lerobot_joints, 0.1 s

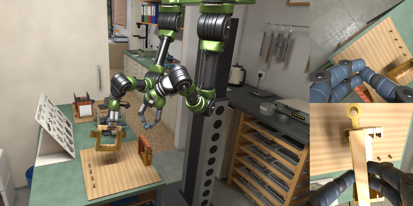R joints -40 23 85 -31 -112 -58, 537 99 1078, 24 24 -94, -7 97 23, 11, tips 0 -14 145, 12 13 147, -12 13 146. L joints 33 -5 137 46 -99 125, 431 330 1185, 26 0 -97, 74 -64 20, 0, tips 0 6 145, 12 -3 146, -12 -3 146. Torso joints 821. Base. Camera 723 1062 1605, -37 -85 -38, -92 39 4
{"right_j1.pos": -40.2, "right_j2.pos": 23.2, "right_j3.pos": 85.2, "right_j4.pos": -31.5, "right_j5.pos": -112.3, "right_j6.pos": -58.2, "right_grip.pos": 8, "right_thumb_x.pos": 0.0, "right_thumb_y.pos": -14.4, "right_thumb_z.pos": 144.7, "right_index_x.pos": 11.5, "right_index_y.pos": 13.3, "right_index_z.pos": 146.6, "right_middle_x.pos": -11.5, "right_middle_y.pos": 13.5, "right_middle_z.pos": 146.4, "left_j1.pos": 32.9, "left_j2.pos": -5.0, "left_j3.pos": 137.1, "left_j4.pos": 46.3, "left_j5.pos": -99.1, "left_j6.pos": 125.2, "left_grip.pos": 0, "left_thumb_x.pos": 0.0, "left_thumb_y.pos": 5.8, "left_thumb_z.pos": 144.8, "left_index_x.pos": 11.5, "left_index_y.pos": -3.1, "left_index_z.pos": 146.2, "left_middle_x.pos": -11.5, "left_middle_y.pos": -3.0, "left_middle_z.pos": 146.3, "t1.pos": 821.0, "forward.pos": 0.0, "left.pos": 0.0, "turn_left.pos": 0.0}

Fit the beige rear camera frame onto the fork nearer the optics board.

{"right_j1.pos": -38.3, "right_j2.pos": 17.2, "right_j3.pos": 94.8, "right_j4.pos": -22.5, "right_j5.pos": -112.5, "right_j6.pos": -40.3, "right_grip.pos": 0, "right_thumb_x.pos": 0.0, "right_thumb_y.pos": -0.8, "right_thumb_z.pos": 139.0, "right_index_x.pos": 11.5, "right_index_y.pos": 1.2, "right_index_z.pos": 141.6, "right_middle_x.pos": -11.5, "right_middle_y.pos": 1.8, "right_middle_z.pos": 141.8, "left_j1.pos": 32.9, "left_j2.pos": -4.9, "left_j3.pos": 136.9, "left_j4.pos": 46.3, "left_j5.pos": -99.1, "left_j6.pos": 125.1, "left_grip.pos": 0, "left_thumb_x.pos": 0.0, "left_thumb_y.pos": 3.9, "left_thumb_z.pos": 144.0, "left_index_x.pos": 11.5, "left_index_y.pos": -1.6, "left_index_z.pos": 145.6, "left_middle_x.pos": -11.5, "left_middle_y.pos": -1.5, "left_middle_z.pos": 145.7, "t1.pos": 821.1, "forward.pos": 0.0, "left.pos": 0.0, "turn_left.pos": 0.0}
